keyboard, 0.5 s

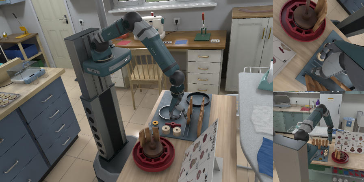R 155 738 859, 55 80 -23, -74 60 31, 17, tips 15 36 125, 22 67 93, 4 70 99. Base. Camera 1699, -7 53 85, 99 14 0

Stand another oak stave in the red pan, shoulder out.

> d96 f17 w23 q4 x1
